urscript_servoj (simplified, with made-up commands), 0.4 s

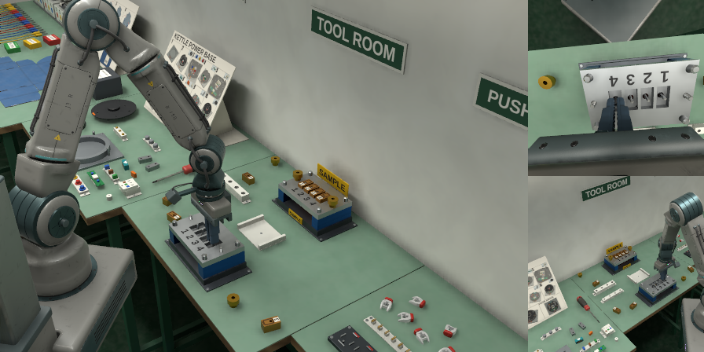R joints 22 24 -38 135 30 30 -38, 259 -288 87, 0 0 -100, 72 69 0, 3. Torso joints 511. Base. Camera -789 -606 943, 83 15 -53, 18 -98 0
servoj([0.3815, 0.4130, -0.6656, 2.3487, 0.5290, 0.5187, -0.6660])
rq_move(247)
set_torso([0.511])
set_base([0.000, 0.000, 0.0000])

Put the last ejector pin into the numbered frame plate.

servoj([0.3975, 0.4247, -0.6479, 2.3519, 0.5474, 0.5038, -0.6825])
rq_move(221)
set_base([0.000, 0.000, -0.0004])
